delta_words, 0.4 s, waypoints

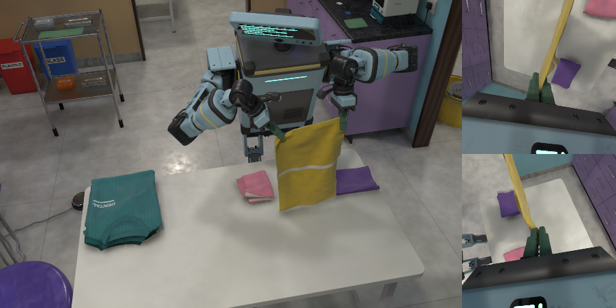R 126 960 1205, 63 77 -12, 1 -16 -99, 4. L 342 959 1243, 4 97 -24, -15 24 96, 3. Base. Camera 2172, -3 65 76, 100 5 0

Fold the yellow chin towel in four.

R right 5 down 36 near 36 cw 1 tipright 2 close 4 L right 5 down 36 near 36 tipnear 1 ccw 1 close 1 B500500500
